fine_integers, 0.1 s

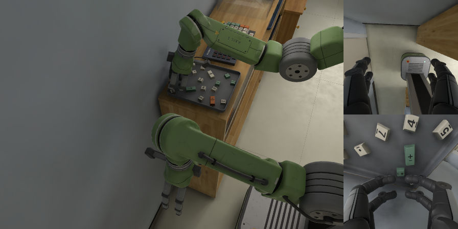R 607 -99 27, 29 12 -95, -38 92 0, 16, tips 18 -16 131, 18 16 130, -18 16 131, -18 -16 131. L 419 242 63, 0 0 -100, 0 -100 0, 126, tips 18 74 147, 18 -74 147, -18 -74 147, -18 74 147. Base. Camera 284 452 749, 31 -48 -82, -90 -43 -9
60682,-9933,2742,-5499,27764,907,1629,1843,-1624,13072,1842,1605,13031,-1842,1626,13096,-1842,-1621,13094,41886,24209,6281,-31414,0,29,12610,1842,7401,14657,1842,-7408,14653,-1842,-7408,14653,-1842,7408,14653,0,0,0

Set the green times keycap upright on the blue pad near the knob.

60649,-9860,2266,-5490,27765,905,1624,1843,-1614,13072,1842,1588,13038,-1842,1643,13121,-1842,-1639,13119,41889,24212,6278,-31412,0,16,12610,1842,7401,14657,1842,-7409,14653,-1842,-7409,14653,-1842,7409,14653,-7,0,0
